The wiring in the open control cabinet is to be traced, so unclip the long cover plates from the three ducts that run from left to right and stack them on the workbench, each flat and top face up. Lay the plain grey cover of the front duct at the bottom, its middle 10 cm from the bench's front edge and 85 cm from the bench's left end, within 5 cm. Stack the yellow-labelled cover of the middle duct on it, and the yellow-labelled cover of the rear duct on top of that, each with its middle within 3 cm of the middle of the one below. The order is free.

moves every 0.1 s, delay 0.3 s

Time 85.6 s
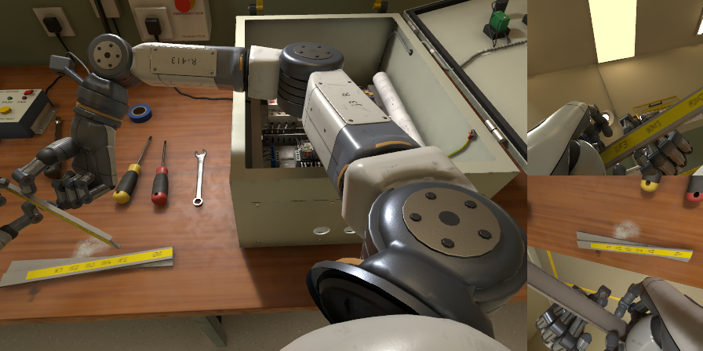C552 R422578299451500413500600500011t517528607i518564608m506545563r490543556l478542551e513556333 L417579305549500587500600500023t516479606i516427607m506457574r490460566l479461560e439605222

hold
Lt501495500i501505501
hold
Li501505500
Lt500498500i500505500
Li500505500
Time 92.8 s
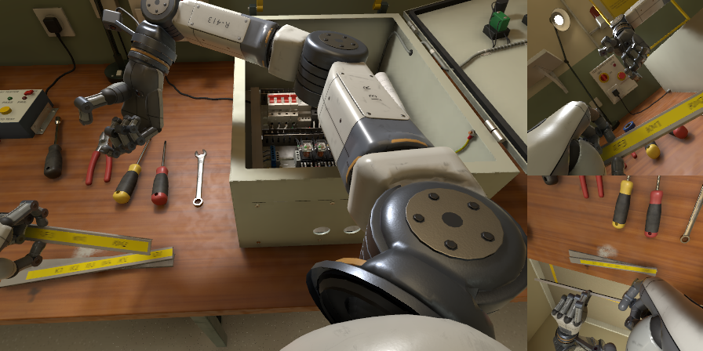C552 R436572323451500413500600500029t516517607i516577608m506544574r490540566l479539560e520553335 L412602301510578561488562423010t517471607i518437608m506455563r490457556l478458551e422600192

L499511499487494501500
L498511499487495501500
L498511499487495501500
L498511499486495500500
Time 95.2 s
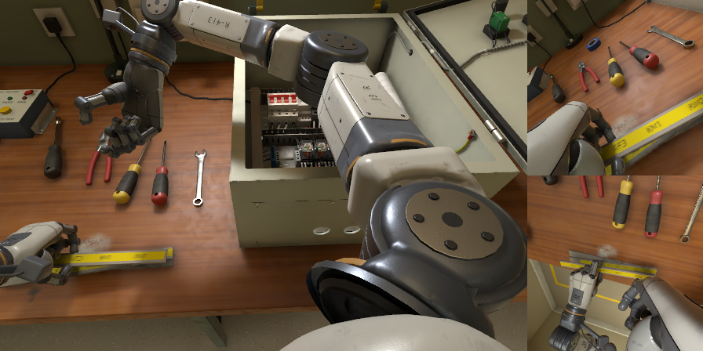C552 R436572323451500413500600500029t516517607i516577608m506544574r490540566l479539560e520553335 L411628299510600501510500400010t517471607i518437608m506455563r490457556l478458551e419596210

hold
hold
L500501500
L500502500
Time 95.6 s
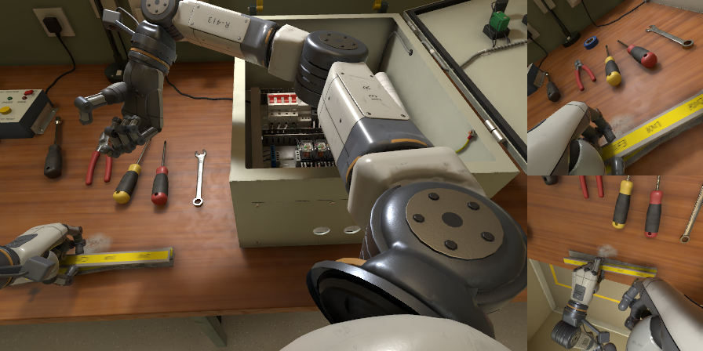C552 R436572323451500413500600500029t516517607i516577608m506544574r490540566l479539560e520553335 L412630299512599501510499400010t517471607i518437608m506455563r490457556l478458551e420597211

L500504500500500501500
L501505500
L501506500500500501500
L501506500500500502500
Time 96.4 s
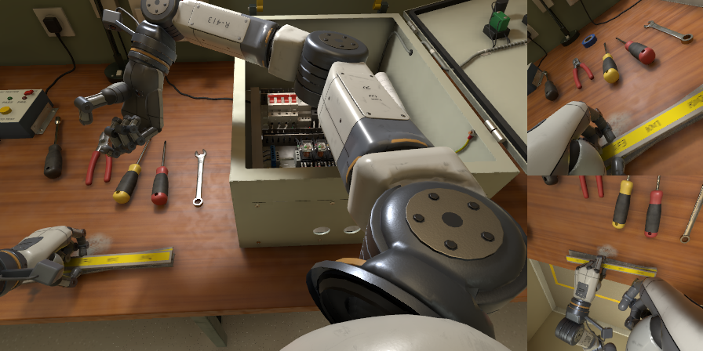C552 R436572323451500413500600500029t516517607i516577608m506544574r490540566l479539560e520553335 L412632299510600501510500400010t517471607i518437608m506455563r490457556l478458551e421597210

hold
Lt500497499i501505499
Lt500500501i500501500
Lt500503500i500499499
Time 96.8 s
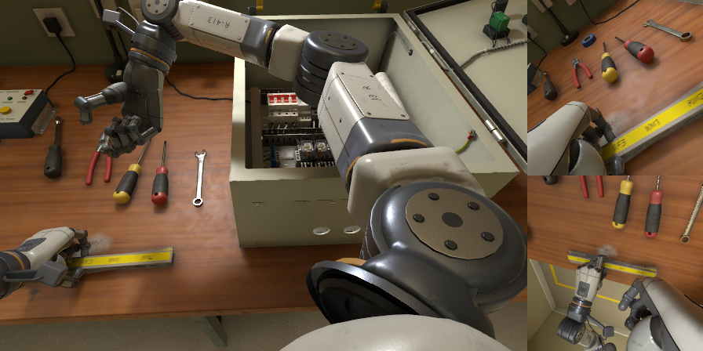C552 R436572323451500413500600500029t516517607i516577608m506544574r490540566l479539560e520553335 L412633299509600501510500400010t517471606i518436608m506455563r490457556l478458551e421598210

L500500500t500504501i500499499
Lt499502500
hold
L500499500t499504500i499497500
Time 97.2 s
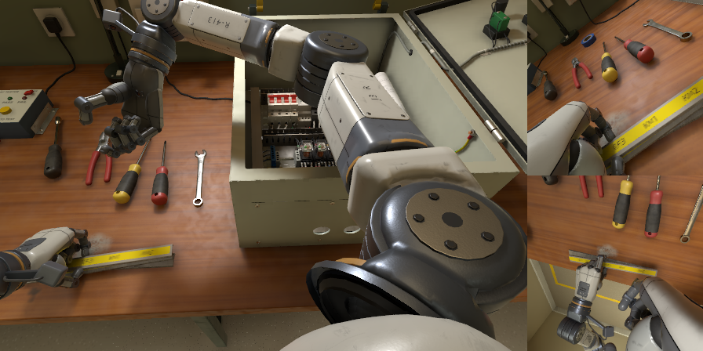C552 R436572323451500413500600500029t516517607i516577608m506544574r490540566l479539560e520553335 L412633299509600501510500400011t517472606i517435609m506455563r490457556l478458551e421598210

hold
L499498500t499507500i499494499m500501504r500502504l500502502
Lt500504500m500502507l501503503
L500497500t501501500m500501509r500502507l501502505
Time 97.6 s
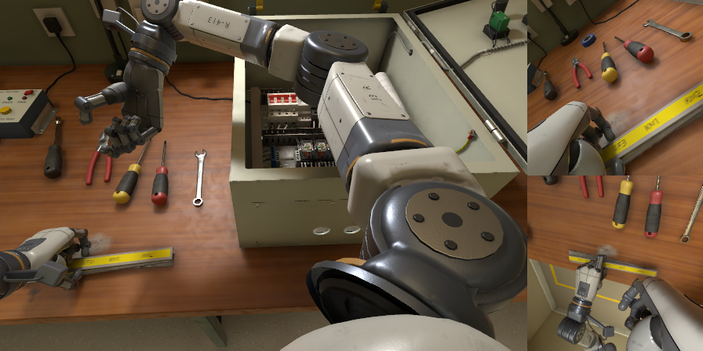C552 R436572323451500413500600500029t516517607i516577608m506544574r490540566l479539560e520553335 L412633299509600501510500400015t516474606i517433609m506455563r490457556l478458551e421598210

L500496500t501499500r500500504
L500492500i500499500m500499504r500500504l500500503
L500487500
L500483499501500500500t500501500i500498500m500500502r500500502l500500502
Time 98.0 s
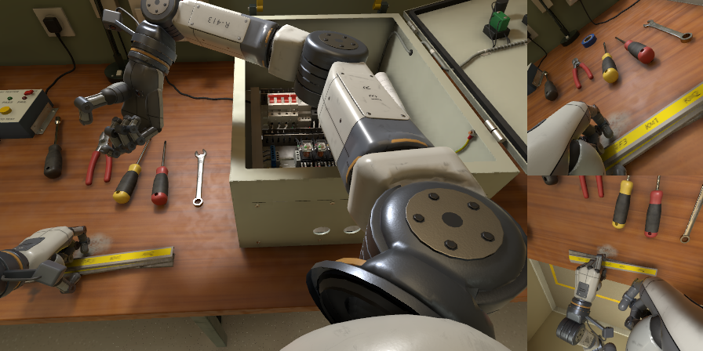C552 R436572323451500413500600500029t516517607i516577608m506544574r490540566l479539560e520553335 L412632299509600501510500400023t516480606i517428608m506457569r490459560l479461555e421597210

L499479497502500501500m500500501r500500502
L499479493504500501500t500502500l501500502
L499480489507500500500r500501501
L499482484510499500500i500499500l500500501
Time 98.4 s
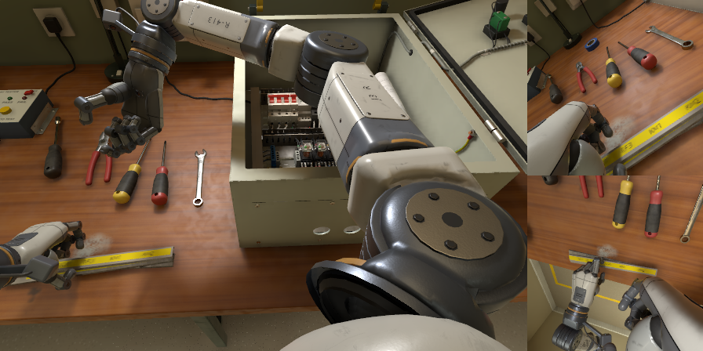C552 R436572323451500413500600500029t516517607i516577608m506544574r490540566l479539560e520553335 L412627299509600502510501400023t517480606i517427608m506457574r490459564l478461558e419596210

L498483481512499501500t499501500
L498483480513499501500
L498483480514499501500
L498484480513499501500t500501500i500499500
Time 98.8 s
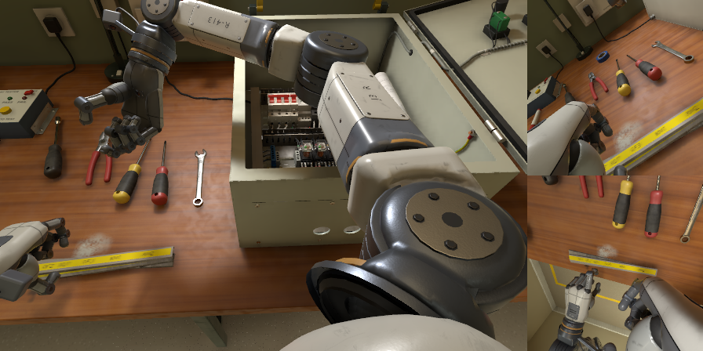C552 R436572323451500413500600500029t516517607i516577608m506544574r490540566l479539560e520553335 L412618295508599512510511401025t517481606i516425608m506457574r490460566l479461560e418596203

L498484479513499501500
L498484479514499501500
L498484480513499501500
L498485482512499501500t500501500i500499500
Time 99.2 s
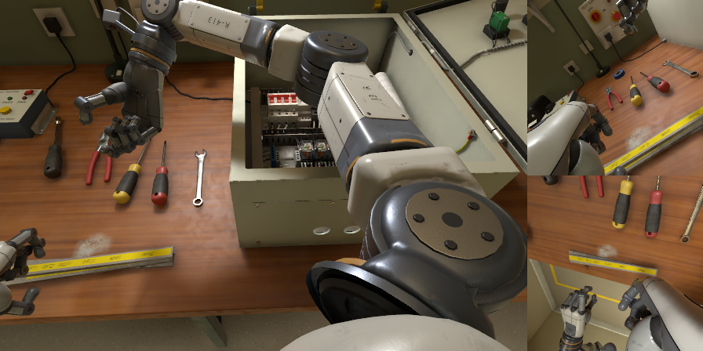C552 R436572323451500413500600500029t516517607i516577608m506544574r490540566l479539560e520553335 L411610287505595532511531406027t516482606i516424608m506457574r490460566l478461560e421597187

L498487485510499501500
L499491488508499500500
L499494492505499500500
L499497496503500500500
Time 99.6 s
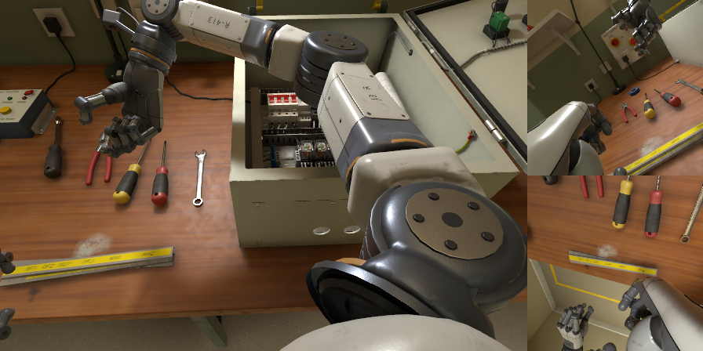C552 R436572323451500413500600500029t516517607i516577608m506544574r490540566l479539560e520553335 L410603279503586550512550414028t516483607i516424608m506457574r490460566l478461560e425595172

L500499499
hold
hold
L500502502498500500500
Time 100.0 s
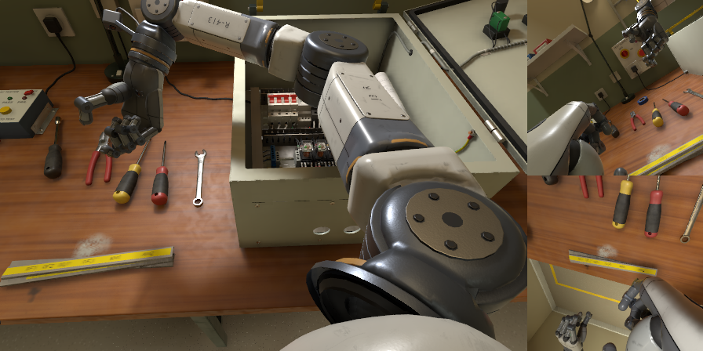C552 R436572323451500413500600500029t516517607i516577608m506544574r490540566l479539560e520553335 L410600275502582558513557419029t516483607i516423608m506457574r490460566l478461560e428593166

L501504505496500500500
L502507509492500500500
L503509513489500500500t500499500i500501500
L503510515488500500500
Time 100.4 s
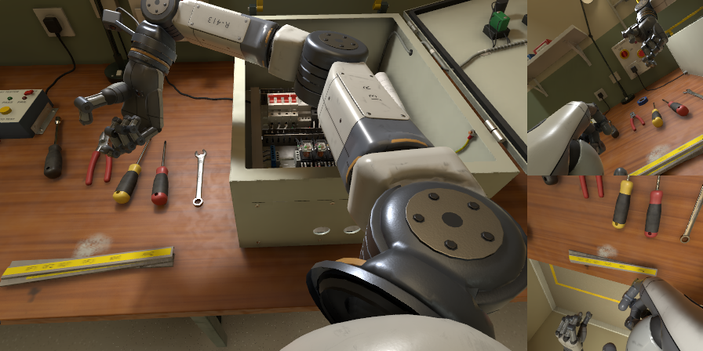C552 R436572323451500413500600500029t516517607i516577608m506544574r490540566l479539560e520553335 L410600275502582557513556418029t516483607i516423608m506457574r490460566l478461560e428593166

L503511516487500500500
L503512517486500500500
L503512517486500501500
L503512516487500501500
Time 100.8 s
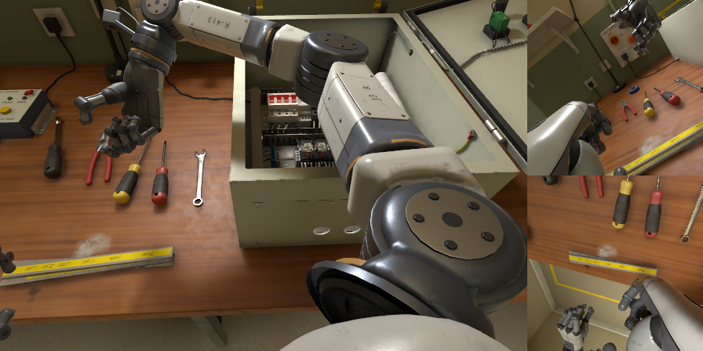C552 R436572323451500413500600500029t516517607i516577608m506544574r490540566l479539560e520553335 L411604280502590544513544411028t516483607i516424608m506457574r490460566l478461560e424595175

L504512517487500500500t500499500i500501500
L504512517486500500500
L503512517486500500500
L503512517487499500500
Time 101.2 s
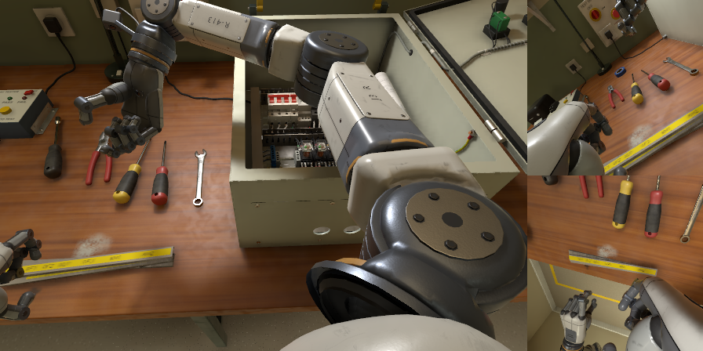C552 R436572323451500413500600500029t516517607i516577608m506544574r490540566l479539560e520553335 L412610286502597525512524404027t516483607i516424608m506457574r490460566l478461560e419596190

L504512517487499500500i500501500
L504513516487500500500t500499500
L503514515488500500500
L502514513492499500500
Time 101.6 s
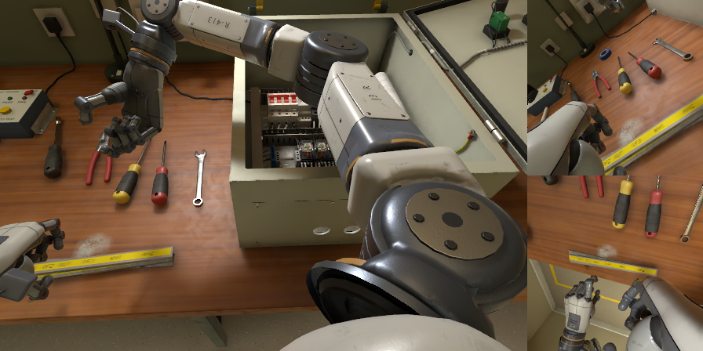C552 R436572323451500413500600500029t516517607i516577608m506544574r490540566l479539560e520553335 L413615292502600506513506401026t516482607i516425608m506457574r490460566l478461560e417595206

L501514510495499500500
L501512506
L500508503
L500504501
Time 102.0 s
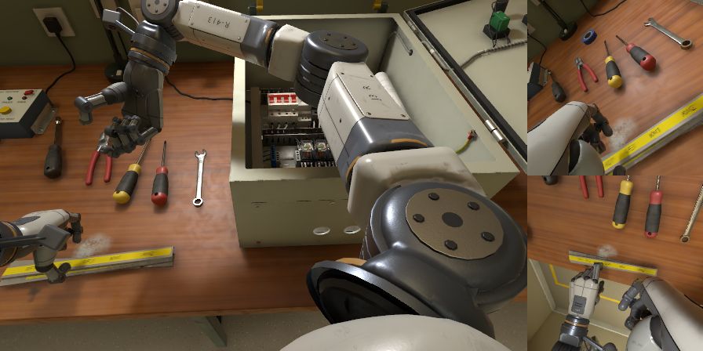C552 R436572323451500413500600500029t516517607i516577608m506544574r490540566l479539560e520553335 L415620298503599488514488402025t516481607i516426608m506457574r490460566l478461560e418592218

L500501501
hold
hold
L500503499499500500500i500501500
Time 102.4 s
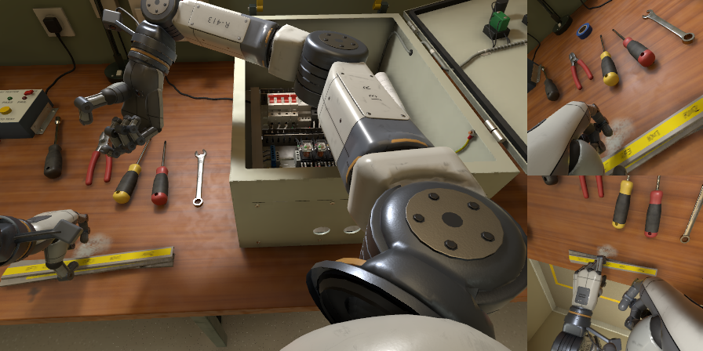C552 R436572323451500413500600500029t516517607i516577608m506544574r490540566l479539560e520553335 L415625301503599485514484402025t516481607i516426608m506457574r490460566l478461560e419592220

L500508499
L500512499498500500500t500497499i500504499m500500499r500500499l501500499
L499514498t500499500i500501500m500500501r500500501l501500500
L499513498499500500500i500499500m500500501r500500501
L499510499
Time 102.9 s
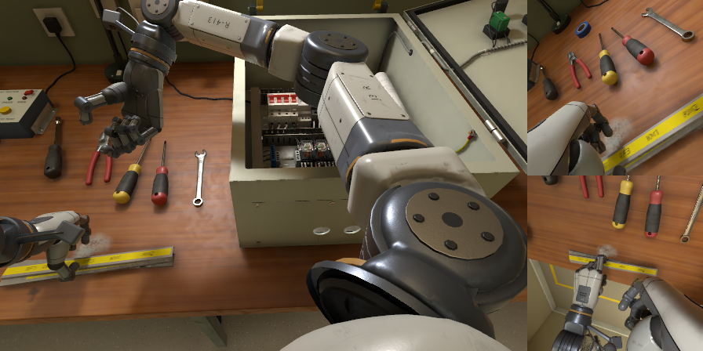C552 R436572323451500413500600500029t516517607i516577608m506544574r490540566l479539560e520553335 L415627301503599484514484402024t516481607i517426608m506457574r490460566l478461560e419593220

L500507500i500499500
L500504500
L500502500
hold
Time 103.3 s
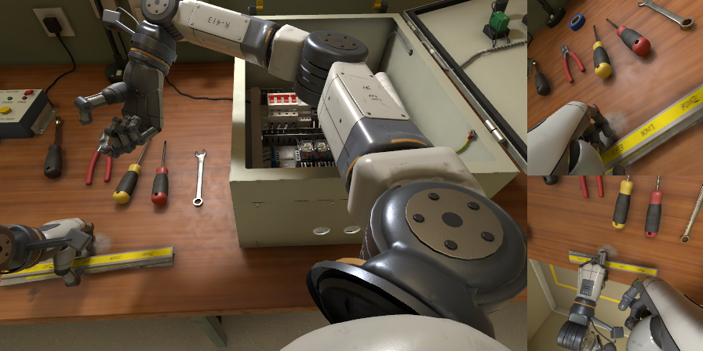C552 R436572323451500413500600500029t516517607i516577608m506544574r490540566l479539560e520553335 L414632300503598482514482403023t516479607i517427608m506457575r490460566l479461560e420594219

hold
hold
Lt501495500i500505500
hold
Li501505500
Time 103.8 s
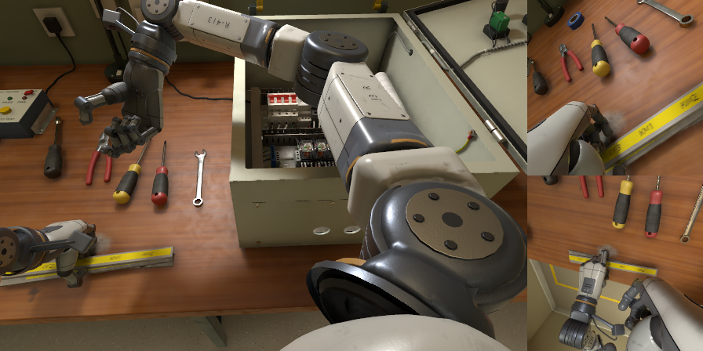C552 R436572323451500413500600500029t516517607i516577608m506544574r490540566l479539560e520553335 L415633300503598482514482403023t516480607i517426608m506457575r490460567l479461560e420594219

Li501505500
Lt500499500i500505500
Lt500498500i500505500
Lt500497500i500505500
